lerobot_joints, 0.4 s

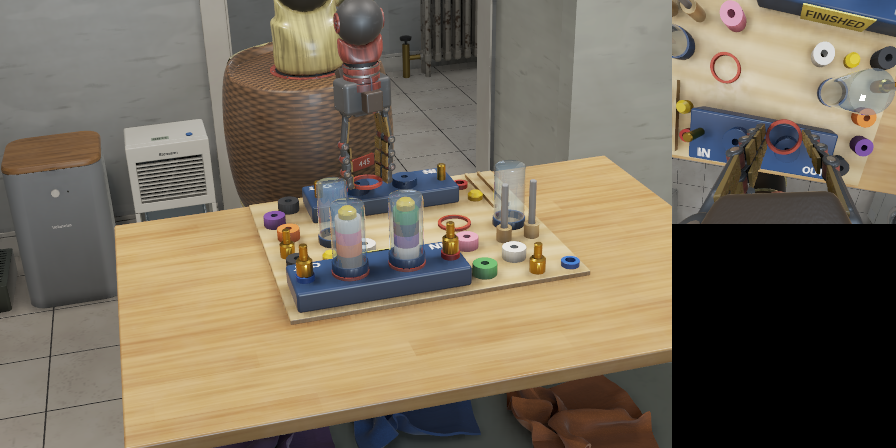R joints 25 12 32 103 -2 32 -11, 475 -236 91, 2 -1 -100, -21 -98 1, 57. Torso joints 287. Base. Camera 1724 -1244 769, -72 54 -44, 62 78 -6
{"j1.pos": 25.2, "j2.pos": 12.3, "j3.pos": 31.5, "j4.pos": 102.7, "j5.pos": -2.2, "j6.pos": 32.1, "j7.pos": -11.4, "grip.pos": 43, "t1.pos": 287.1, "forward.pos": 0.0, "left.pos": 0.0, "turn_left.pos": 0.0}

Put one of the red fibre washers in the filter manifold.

{"j1.pos": 26.1, "j2.pos": 9.1, "j3.pos": 32.6, "j4.pos": 106.7, "j5.pos": -2.6, "j6.pos": 30.9, "j7.pos": -11.8, "grip.pos": 41, "t1.pos": 287.0, "forward.pos": 0.0, "left.pos": 0.0, "turn_left.pos": 0.0}
